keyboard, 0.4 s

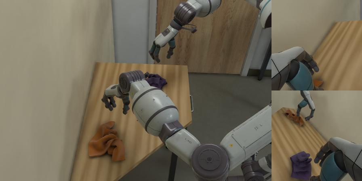R 142 1080 1325, 1 100 0, -93 1 -37, 40, tips 22 28 153, 30 89 154, 5 88 154. L -79 1117 1005, 8 99 -7, 81 -11 -57, 48, tips 21 -24 153, 30 -92 154, 6 -93 154. Base. Camera 2010, 0 71 71, 100 0 0

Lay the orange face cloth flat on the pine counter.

R> a56 f1 s75 e4 L> a46 f22 s83 i3 q14 j4
